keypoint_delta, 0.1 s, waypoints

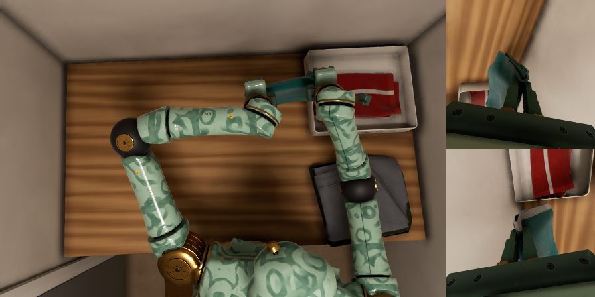R 253 913 312, 6 83 56, 15 55 -82, 9. L 84 914 282, 3 83 55, -17 -54 83, 11. Base. Camera 2025, 0 99 14, 100 0 0

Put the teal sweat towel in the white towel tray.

R499500500501502496500497503 L499500501503503495501498502 B517465493
